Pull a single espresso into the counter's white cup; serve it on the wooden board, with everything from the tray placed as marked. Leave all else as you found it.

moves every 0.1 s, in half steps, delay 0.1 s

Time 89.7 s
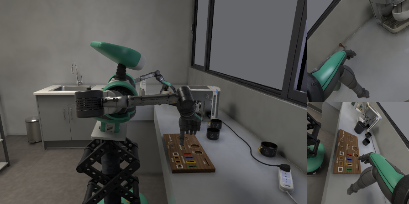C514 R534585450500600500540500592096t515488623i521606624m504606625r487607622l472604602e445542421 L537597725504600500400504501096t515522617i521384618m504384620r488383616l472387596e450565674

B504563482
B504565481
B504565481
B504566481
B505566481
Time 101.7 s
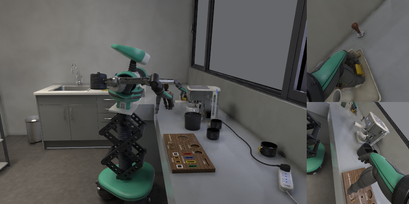C514 R515585543500600500560500580096t515488623i521606624m504606625r487607622l472604602e422542535 L589627783501600494401502513036t515485625i521430626m504438625r488425622l472439609e482572780

L496500426499498501500t502492499i500510498
L494500427499498501500t501493499m500499500
L494500427500498500500t501494499i500509498
L493500429500498500500
L490500429t501489499i499509498
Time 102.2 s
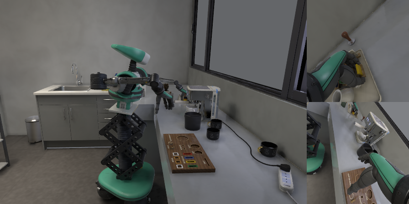C514 R515585543500600500560500580096t515488623i521606624m504606625r487607622l472604602e422542535 L587627766501600495401502511038t515487624i521431626m504437624r488426622l472439609e480568781

L488500430t502485499i499510498m500501500r500501500
L486500430t502483498i499511498
L481500431499502501500t502484498r500502500
L477500432499506501500t502487499
L474500432500506500500t502489499i500511498
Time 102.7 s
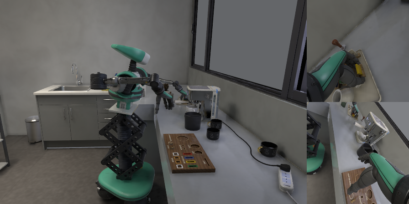C514 R515585543500600500560500580096t515488623i521606624m504606625r487607622l472604602e422542535 L584627748501600494401501511037t515486625i521430626m504437625r488427622l472439609e480567781

L472500436500506500500t501491499i500510498m500500499
L473500443500506500500t500491499i500509498
L477500453499506501500t500492499m500499500
L484500464
L491500478500502500500t500490499m500500501
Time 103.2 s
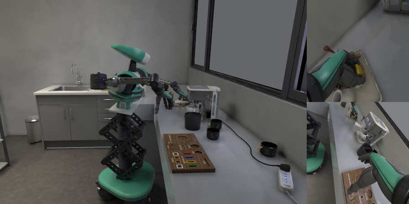C514 R515585543500600500560500580096t515488623i521606624m504606625r487607622l472604602e422542535 L577627733501600494401501516038t516487625i521431626m504437624r488428622l472439609e479566781

L496500490500502500500t501487499i499509498m500501500
Lt501486499
Lt501488499
hold
Lt500490499 B498499498
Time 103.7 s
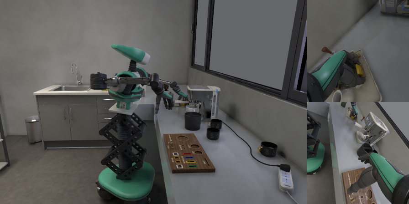C514 R515585543500600500560500580096t515488623i521606624m504606625r487607622l472604602e422542535 L576627731501600494402502517038t516487625i521431626m504437624r488428622l472439609e480567781

B492495494
Lr500501500 B483491488
B474486481
Lr500502500 B467483475
B461479470
